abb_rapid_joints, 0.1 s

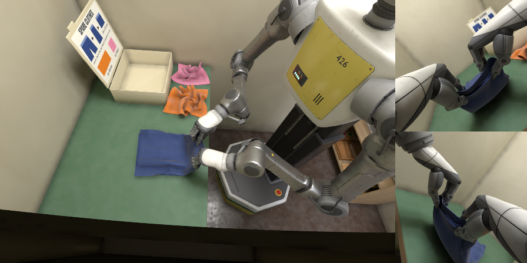R joints 5 30 -60 123 -35 -57 61, 472 -48 910, 46 16 -88, 83 28 48, 0, tips 17 39 135, 27 54 136, 2 53 136, -11 50 131. L joints -2 16 -41 125 -7 -51 20, 497 41 912, 38 -22 -90, -78 44 -44, 0, tips 17 -39 135, 26 -54 136, 2 -52 136, -11 -49 131. Torso joints 822. Base. Camera 609 308 1654, -17 -47 -87, -96 29 3
T_ROB_R: MoveAbsJ [4.9,29.6,-59.7,122.9,-35.1,-56.9,61.1], vmax, fine, tool0;
T_ROB_R: g_MoveTo 0.0;
T_ROB_R: Set_thumb [16.6,39.5,134.9];
T_ROB_R: Set_index [26.5,54.4,135.8];
T_ROB_R: Set_middle [2.2,52.9,136.3];
T_ROB_R: Set_ring [-11.3,49.8,131.0];
T_ROB_L: MoveAbsJ [-2.5,15.9,-41.1,124.5,-7.3,-51.0,19.7], vmax, fine, tool0;
T_ROB_L: g_MoveTo 0.0;
T_ROB_L: Set_thumb [16.6,-39.0,135.0];
T_ROB_L: Set_index [26.0,-54.0,135.7];
T_ROB_L: Set_middle [2.4,-51.8,135.6];
T_ROB_L: Set_ring [-11.1,-49.3,131.0];
Set_torso [821.9];
Set_base [0.0,0.0,0.0];

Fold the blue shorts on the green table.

T_ROB_R: MoveAbsJ [8.9,31.9,-59.2,124.8,-27.5,-58.8,58.5], vmax, fine, tool0;
T_ROB_R: Set_thumb [21.4,73.8,119.1];
T_ROB_R: Set_index [19.3,33.7,126.2];
T_ROB_R: Set_middle [5.8,41.1,129.8];
T_ROB_R: Set_ring [-11.2,51.3,131.5];
T_ROB_L: MoveAbsJ [1.2,14.5,-40.7,124.2,-6.7,-56.5,20.2], vmax, fine, tool0;
T_ROB_L: g_MoveTo 0.1;
T_ROB_L: Set_thumb [20.6,-74.9,118.0];
T_ROB_L: Set_index [19.7,-34.5,126.9];
T_ROB_L: Set_middle [5.6,-42.1,130.1];
T_ROB_L: Set_ring [-11.0,-51.1,131.7];
Set_base [0.2,0.0,0.0];
